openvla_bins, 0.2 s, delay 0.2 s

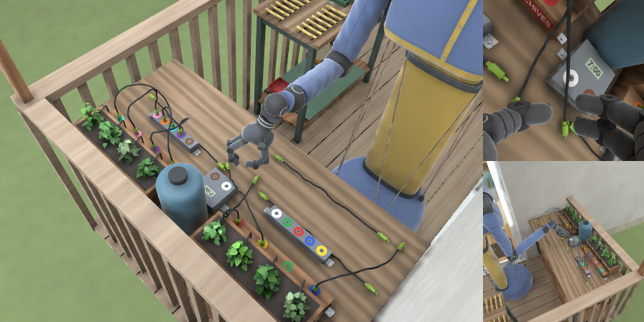R 0 10 1531, -43 73 54, -90 -32 -28, 25, tips 0 -24 159, 15 22 160, -15 23 160. Base. Camera 2195, 0 -58 -81

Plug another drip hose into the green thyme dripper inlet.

105 114 146 152 118 94 41 128 128 128 128 128 128 128 128 128 128 128 128
